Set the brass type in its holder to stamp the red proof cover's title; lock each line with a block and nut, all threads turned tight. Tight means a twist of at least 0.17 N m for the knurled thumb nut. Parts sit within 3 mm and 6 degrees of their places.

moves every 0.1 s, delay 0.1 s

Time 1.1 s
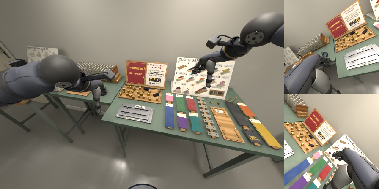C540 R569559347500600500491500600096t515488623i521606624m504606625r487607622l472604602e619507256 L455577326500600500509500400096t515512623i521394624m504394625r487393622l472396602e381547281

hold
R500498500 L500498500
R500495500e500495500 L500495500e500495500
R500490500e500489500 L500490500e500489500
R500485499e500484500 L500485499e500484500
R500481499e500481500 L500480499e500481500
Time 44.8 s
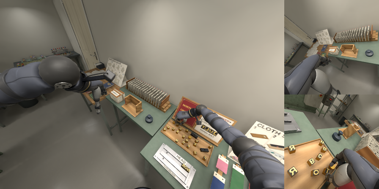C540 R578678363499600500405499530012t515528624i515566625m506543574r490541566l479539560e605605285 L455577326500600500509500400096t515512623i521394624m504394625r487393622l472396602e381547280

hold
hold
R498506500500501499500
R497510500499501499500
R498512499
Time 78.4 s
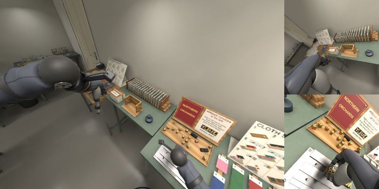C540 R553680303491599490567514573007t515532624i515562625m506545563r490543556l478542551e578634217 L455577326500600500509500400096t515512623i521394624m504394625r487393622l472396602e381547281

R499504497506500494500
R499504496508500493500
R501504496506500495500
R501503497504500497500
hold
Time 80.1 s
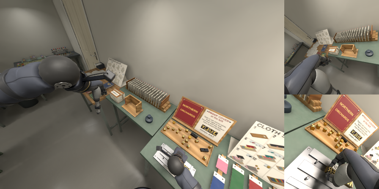C540 R554683301500600500568500573009t516530624i515563625m506545563r490543556l478542551e578633213 L455577326500600500509500400096t515512623i521394624m504394625r487393622l472396602e381547281

Rt500497500i500503500
Rm500500501r500499501l500500501
Ri500502500m500499505r500498504l500498504
Rm500499506r500499503l500499503
Rm500500505r500499506l501498505
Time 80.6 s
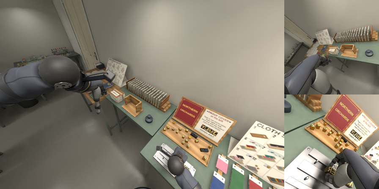C540 R554683301500600500568500573014t515527624i515567625m506544566r490541558l478541553e578633212 L455577326500600500509500400096t515512623i521394624m504394625r487393622l472396602e381547281

R500499500m500500504l501500503
Rm500501503r500500504l500501503
R500497500m500500502r500500502l500500502
R500493500m500500502r500500502
R500489500t500499500m500500502
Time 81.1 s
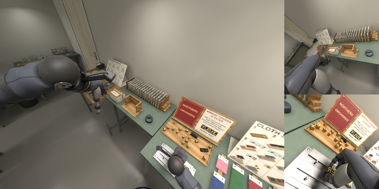C540 R554682301500600500568500573014t515527624i515567625m507544571r490541564l478540558e578633213 L455577326500600500509500400096t515512623i521394624m504394625r487393622l472396602e381547281

R501491502500498500500l501500501
R503494505500495500500m500500502r500499501l501500501
R509494511500488500500e525495510
R516494518500480500500l500499501e540489515
R523496527499472500500e554481522
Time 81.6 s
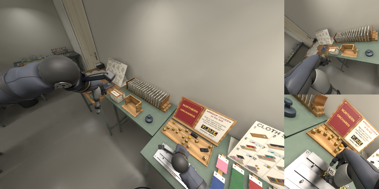C540 R557677305501600500557499582015t515526624i515567625m507544574r490540566l479540559e583632215 L455577326500600500509500400096t515512623i521394624m504394625r487393622l472396602e381547281

R528498533500466500500e563471529
R529500535500463501500e565461534
R528500535500462501500e560454539
R528500535500463501500e553448545
R528500533500465501500e542447548
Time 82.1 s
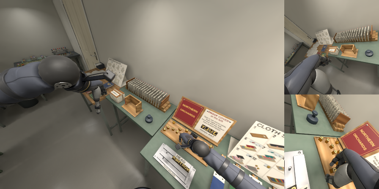C540 R571677323501600500495500600015t515526624i515567625m507544574r490540566l478539560e615615231 L455577326500600500509500400096t515512623i521394624m504394625r487393622l472396602e381547281

R525499529500470500500
R521499524500476500500
R519499521500478501500
R518499520500479501500
R518499520501480500500
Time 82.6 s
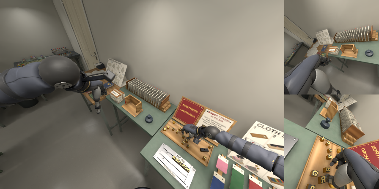C540 R584677337501600499447501585015t515526624i515567625m507544574r490540566l478539560e629593253 L455577326500600500509500400096t515512623i521394624m504394625r487393622l472396602e381547281

R516500519501479500500
R515501519500479500500
R515501520500478500500
R514502518500480501500
R508504512500487501500
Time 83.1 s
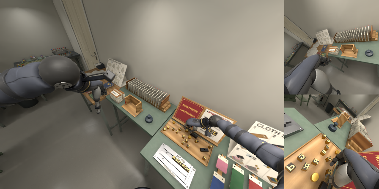C540 R593677348500600500418500558015t515526624i515567625m507544574r490540566l478539560e624597264 L455577326500600500509500400096t515512623i521394624m504394625r487393622l472396602e381547281

R503506505500493500500
hold
hold
hold
hold
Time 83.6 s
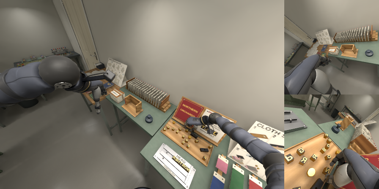C540 R594679350500600500413500550015t515526624i515567625m507544574r490540566l478539560e619601269 L455577326500600500509500400096t515512623i521394624m504394625r487393622l472396602e381547281

R500504501
R499508501
R498510501
R499510500
R500508500
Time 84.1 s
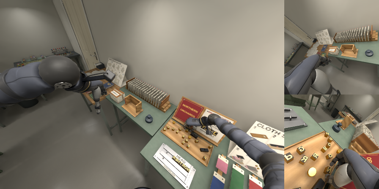C540 R594682350500600500413500550015t515526624i515567625m507544574r490540566l478539560e618602269 L455577326500600500509500400096t515512623i521394624m504394625r487393622l472396602e381547281

R501504500t500504500i500497500
R500501500i500496500
Rt500504500i500496500
Rt500504500i500496500
Ri500496500
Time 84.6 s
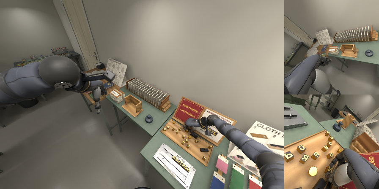C540 R594684351500600500413500550009t515530624i515564625m507544574r490540566l478539560e616604270 L455577326500600500509500400096t515512623i521394624m504394625r487393622l472396602e381547281

Rt499500500i500499500
Rt500505498i501495498m500499499r500500499l501500499
Rt501510497i502490497m500500497r500500497l501500497
R500499500t501512496i501488496
R500494500m500500497r500500497l501500497
R500488499t501512497m500500497r500500497l501501497
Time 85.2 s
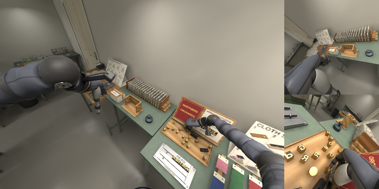C540 R594684350500600500413500550007t515531624i516562625m507544572r490540564l479539558e617604270 L455577326500600500509500400096t515512623i521394624m504394625r487393622l472396602e381547281

R499483498500502500500i502489497m500500497
R496481496500505500500m500500497r500500497l500500498
R491484491500511499500m500500497l500500498
R486490484500518499500i502488496m500500497r500501497l500500498
R482495481500521500500
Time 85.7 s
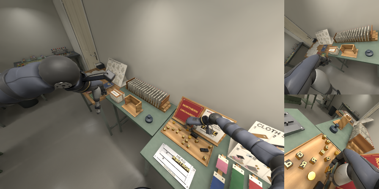C540 R592676348501600500418501557006t515532624i516562625m507544567r490540559l479540554e622598265 L455577326500600500509500400096t515512623i521394624m504394625r487393622l472396602e381547281

R481498480500522501500m500500497r500501498l500501498
R480500480500522501500e509492483
R479500480500522501500e503506478
R479499481500522501500m500501499r500502499l500501499e495521472
R480500480500523500500e487533466
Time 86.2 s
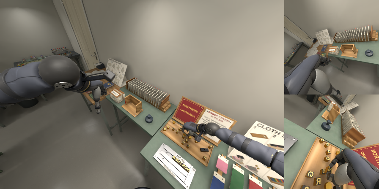C540 R581675338500600500447500585006t515532624i516562625m507544563r490541557l478541551e629593254 L455577326500600500509500400096t515512623i521394624m504394625r487393622l472396602e381547281

R479500478500527500500e478541462
R475500473500532499500
R472500470500536499500
R470500469498538499500
R469500468496538500500
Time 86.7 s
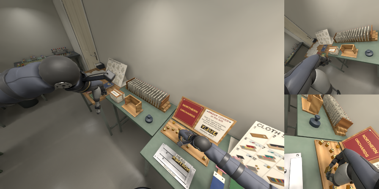C540 R568675324499600500499500600007t515532624i516562625m507545563r490542556l478541551e614616233 L455577326500600500509500400096t515512623i521394624m504394625r487393622l472396602e381547281

R468500469494537501500
R471501472493534503500
R475503477493528503500
R482507483495519503500
R490512491497510502500e484505498
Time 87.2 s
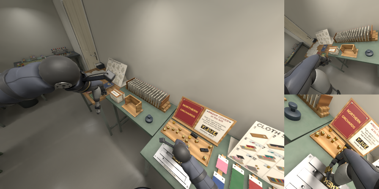C540 R553675308493599492560510579007t515532624i516562625m507545563r490542556l478541551e582634222 L455577326500600500509500400096t515512623i521394624m504394625r487393622l472396602e381547281

R496513496498504500500
R498507499499501500500
Rt502512496r499501500
hold
hold
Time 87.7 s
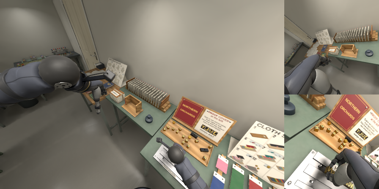C540 R550679305491599490568514572007t515532624i516562625m507545563r490543556l478541551e577635221 L455577326500600500509500400096t515512623i521394624m504394625r487393622l472396602e381547281

hold
hold
R500500501
hold
hold
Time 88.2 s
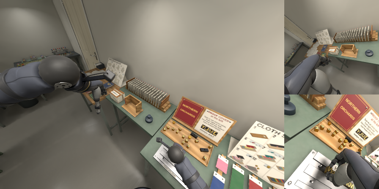C540 R550679305491599490567514573007t516532624i516562625m507545563r490543556l478541551e577635221 L455577326500600500509500400096t515512623i521394624m504394625r487393622l472396602e381547281

R500499500
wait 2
R501501500
R501503500
R501504500
R502504501
R501504500503500497500
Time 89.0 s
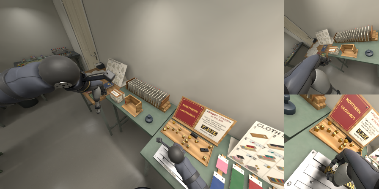C540 R550680305491599490567514573007t516532624i516562625m507545563r490543556l478541551e577635221 L455577326500600500509500400096t515512623i521394624m504394625r487393622l472396602e381547281

R499504497507500494500
R499504496507500493500
R500504496506500495500
R500502497
R501501498501500499500
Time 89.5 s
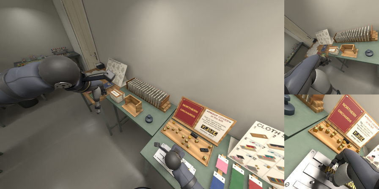C540 R550683305499600499568501573007t516531624i516561625m507545563r490543556l478541551e577635218 L455577326500600500509500400096t515512623i521394624m504394625r487393622l472396602e381547281

hold
R500500500
Rt501511497i501490497
Rt500505499i500496499
Rt500499500i500501500
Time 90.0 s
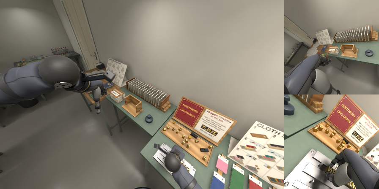C540 R551683304500600500568500573007t516531624i516561625m507545563r490543556l478541551e577634217 L455577326500600500509500400096t515512623i521394624m504394625r487393622l472396602e381547281

Rt500498500i500502500
Rt500497500i500503500
hold
Ri500502500m500500501r500499501l500500501
Rt500499500i500502500m500499505r500498503l500499503
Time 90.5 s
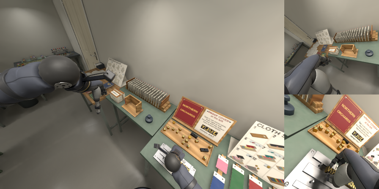C540 R551683304500600500568500573012t516528624i516565625m507545563r490543556l478541551e577634217 L455577326500600500509500400096t515512623i521394624m504394625r487393622l472396602e381547281

Rt499498500m500498507r500499503l501497504
Rm499498508r500499506l501499504
R500499500m499498504l501500502
Rm500500502r500500503l500500502
R500499500m500500502r500500502l500500502
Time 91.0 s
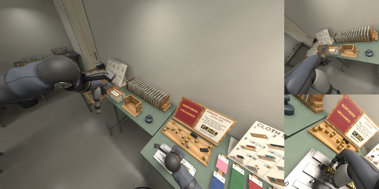C540 R551683304500600500568500573014t515526624i516567625m506542571r490541562l478540556e577634217 L455577326500600500509500400096t515512623i521394624m504394625r487393622l472396602e381547281

R500495500r500500502
R500490500m500501502l501500502
R501490501r500500501
R502493503500499500500m500501501r500499501
R507494512500493500500l500500501
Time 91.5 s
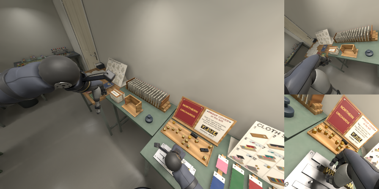C540 R551679304500600500568500573014t515526624i516567625m506543574r490541565l479539558e577634217 L455577326500600500509500400096t515512623i521394624m504394625r487393622l472396602e381547281

R515493523500486500500e528495519
R522495535500479500500e541490528
R528498546500473500500
R531500551500470500500
R532500552500470500500
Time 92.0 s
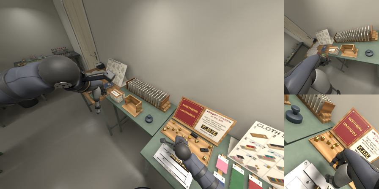C540 R560677319501600500542500591014t515526624i516567625m506543574r490540566l478539559e593630229 L455577326500600500509500400096t515512623i521394624m504394625r487393622l472396602e381547281

R531499551500470501500
R531499551500470501500
R528500545501473500500
R523502537501479500500i499500500
R515504524500486501500
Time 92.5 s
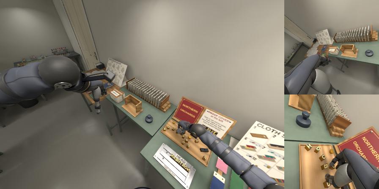C540 R576677346501600500488500599014t515526624i516567625m506543574r490540566l478539559e614615251 L455577326500600500509500400096t515512623i521394624m504394625r487393622l472396602e381547281

R508505511501493501500
R503504502501498500500
R500502499
hold
hold
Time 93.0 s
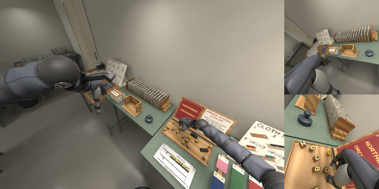C540 R581679353500600500475500597015t515526624i515567625m506543574r490540566l478539559e616611258 L455577326500600500509500400096t515512623i521394624m504394625r487393622l472396602e381547281

R499504502500499500500
R499508503500498500500
R499510502500498500500
R500510500
R500507500
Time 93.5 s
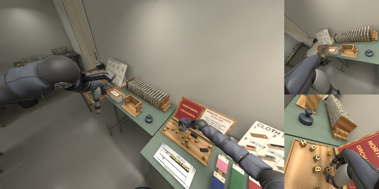C540 R581682354500600500473500596015t515526624i515567625m506543574r490540566l478539559e615612259 L455577326500600500509500400096t515512623i521394624m504394625r487393622l472396602e381547281

R500505500t500503500i500496500
Rt500504500i501495500
Ri501495500
Rt500503500i501495500
Rt500503500i500497500
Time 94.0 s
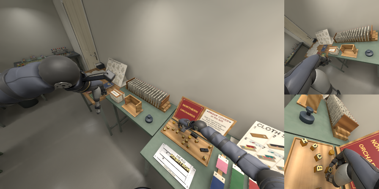C540 R580684354500600500473500596009t515529624i516563626m506543574r490540566l478539559e614613259 L455577326500600500509500400096t515512623i521394624m504394625r487393622l472396602e381547281

Ri500497499
Rt501507498i501492497m500500498r500500498l501500499
Rt501512496i502488495m500500497r500500497l501500497
R500499499i502489496m500500497
R500494499t501513497i502489497m500500497r500500497l501500497
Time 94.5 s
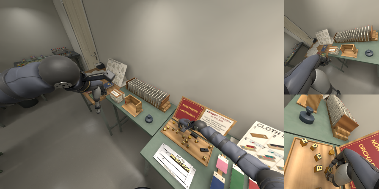C540 R581684354500600500473500596007t515530624i516560625m506544572r490540564l479539558e614613259 L455577326500600500509500400096t515512623i521394624m504394625r487393622l472396602e381547281

R500488500i501489497m500500497r500500497
R499483498500501500500t501512497m500500497l500500498
R498480494500502500500i501488496m500500497r500501497l500500498
R496484483500506500500
R493490471500511500500m500500497r500501497l500501498
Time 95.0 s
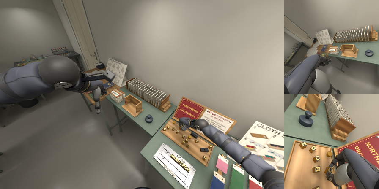C540 R580677353500600500474500597007t515531624i515561625m507544568r490540560l479540554e616610257 L455577326500600500509500400096t515512623i521394624m504394625r487393622l472396602e381547281

R490496458500516500500
R488498450500519500500m500500497r500501498l500501498
R487500446500521500500
R487500445500521500500
R486500445499521500500m500501499r500501499l500501500e480513452
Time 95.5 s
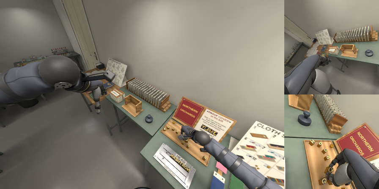C540 R575675330500600501505499600007t515531624i515561625m507544564r490542557l478541551e615615237 L455577326500600500509500400096t515512623i521394624m504394625r487393622l472396602e381547281

R486501445499521500500e476512452
R487501445498522501500e472510452
R487501445497522501500e470507454
R487501446495521502500
R487502447493520503500
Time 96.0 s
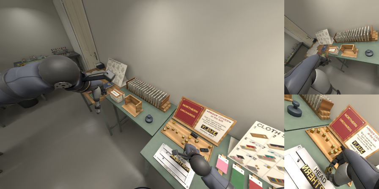C540 R568674300499600499544501590007t515531624i515561625m507545563r490542556l478542551e602620210 L455577326500600500509500400096t515512623i521394624m504394625r487393622l472396602e381547281

R489503455493517504500
R491505466494513504500
R495510480496508503500
R498513491e496499496
R499510497499501500500e500500501
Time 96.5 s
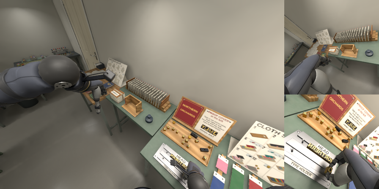C540 R563677278491599491567513573007t515531624i515561625m507545563r490542556l478542551e590618194 L455577326500600500509500400096t515512623i521394624m504394625r487393622l472396602e381547281

hold
hold
hold
R500500500
R501501501
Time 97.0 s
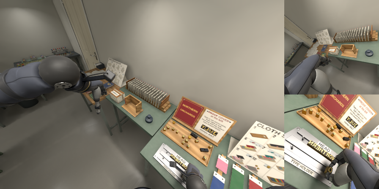C540 R562679277491599490568514572007t515531624i515561625m507545563r490542556l478542551e590618194 L455577326500600500509500400096t515512623i521394624m504394625r487393622l472396602e381547281

R502503501
R503504501
R502505502
R500505500503500497500
R499504497507500494500
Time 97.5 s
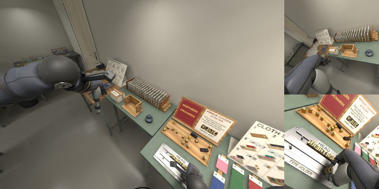C540 R563681278491599490568514572007t515531624i516561625m507545563r490542556l478542551e590619194 L455577326500600500509500400096t515512623i521394624m504394625r487393622l472396602e381547281

R500504496508500493500
R500503496506500495500
R501502497
R501501499501500499500
hold
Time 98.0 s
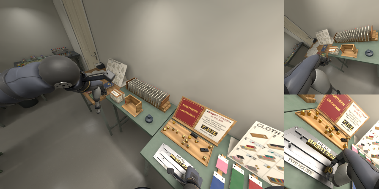C540 R563683277500600500568500573007t515530624i516560625m507545563r490542556l478542551e587617190 L455577326500600500509500400096t515512623i521394624m504394625r487393622l472396602e381547281

hold
Rt500511497i501491497
Rt500505499i501496499
R500500500t500499500i500501500
Rt500498500i500502500
Rt500497500i499503500
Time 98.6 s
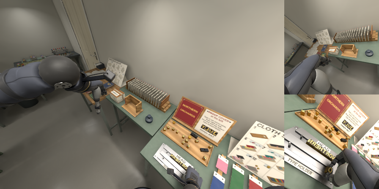C540 R563683277500600500568500573009t515530624i516561625m507545563r490542556l478542551e586617190 L455577326500600500509500400096t515512623i521394624m504394625r487393622l472396602e381547281

Rt500496500i499503500
Rt500497500
Ri500501500
Rt500501500i500502500m500499505r500500503l501498502
Rt500501500i500502500m500499504r500499504l500499503
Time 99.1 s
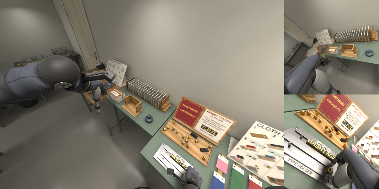C540 R563683277500600500568500573015t515525624i515565625m507545563r490542556l478542551e586617190 L455577326500600500509500400096t515512623i521394624m504394625r487393622l472396602e381547281

R500499500i500502500m500499508r500500505l501498506
Rr500499504
R500499500m499501504r500500504l500500503
R500495500m499500502l500500502
R500489500m500500502r500500502l500500502
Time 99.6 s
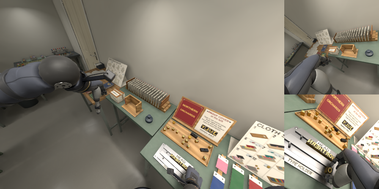C540 R563682277500600500568500573015t515526624i515568625m506544572r490541563l478539558e586617190 L455577326500600500509500400096t515512623i521394624m504394625r487393622l472396602e381547281

R501490501m500500502
R501493504r500499501
R504494513500499500500m500500501r500499501
R508493524500498500500e509510520
R511495538500497500500e512516532
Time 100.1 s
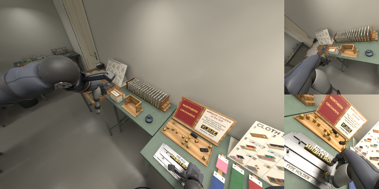C540 R564678281500600500568500574015t515526624i515568625m506543574r490541565l478539559e587618191 L455577326500600500509500400096t515512623i521394624m504394625r487393622l472396602e381547281

R514498548500496500500
R516500551500496500500
R516500552500496500500
R515499552500495500500e511511545
R515499551500495500500e511508545
